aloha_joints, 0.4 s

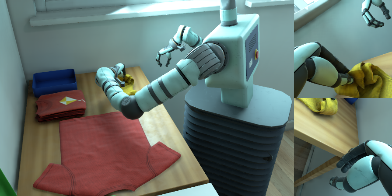R joints 29 37 -21 138 70 -119 73, 421 -152 846, 0 1 -100, 94 35 0, 19, tips 13 24 105, 18 56 105, 4 55 105. L joints 50 41 -38 83 137 -54 -59, 551 49 844, 10 -63 -77, -13 76 -63, 0, tips 12 -32 106, 14 -44 106, 4 -43 106. Torso joints 184. Base. Camera -192 1156 1536, 41 -74 -53, -88 -48 0
[0.873, 0.716, -0.669, 1.450, 2.396, -0.942, -1.030, 0.00, 0.012, -0.032, 0.106, 0.014, -0.044, 0.106, 0.004, -0.043, 0.106, 0.507, 0.653, -0.369, 2.409, 1.230, -2.073, 1.271, 0.24, 0.013, 0.024, 0.105, 0.018, 0.056, 0.105, 0.004, 0.055, 0.105, 0.184, 0.000, 0.000, 0.000]

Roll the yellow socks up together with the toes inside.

[0.730, 0.679, -0.556, 1.469, 2.434, -0.896, -1.164, 0.00, 0.014, -0.050, 0.099, 0.016, -0.031, 0.101, 0.004, -0.037, 0.103, 0.508, 0.652, -0.370, 2.408, 1.229, -2.073, 1.271, 0.24, 0.013, 0.023, 0.105, 0.018, 0.055, 0.105, 0.004, 0.055, 0.105, 0.184, 0.000, 0.000, 0.000]
